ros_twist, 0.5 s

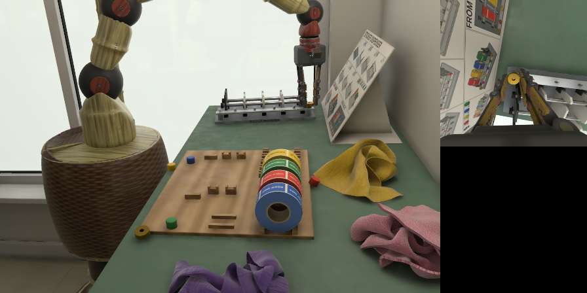R 628 280 68, 0 0 -100, -93 -36 0, 27. Camera 690 -1101 450, -25 90 -36, 97 24 -7

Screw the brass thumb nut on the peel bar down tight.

twist: {linear: {x: 0.000, y: 0.000, z: 0.000}, angular: {x: 0.00, y: 0.00, z: 0.00}}
gripper: {position: 0.042}
